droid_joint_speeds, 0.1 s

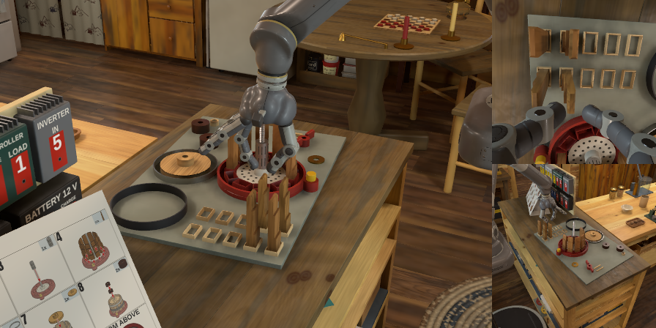R joints -56 34 -32 106 10 50 -5, 539 273 177, 8 1 -100, 99 8 8, 18, tips 0 -21 176, 30 124 157, 0 19 178, -30 124 157. Torso joints 841. Base. Camera 78 1393 806, 36 -81 -46, -91 -41 1

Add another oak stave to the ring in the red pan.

[0.07, 0.09, 0.06, 0.00, 0.09, -0.10, -0.02, 0.88, 0.000, 0.000, 0.000, 0.000, 0.000, 0.000, 0.000, 0.000, 0.000, 0.000, 0.000, 0.000, -0.001, 0.000, 0.000, 0.00]
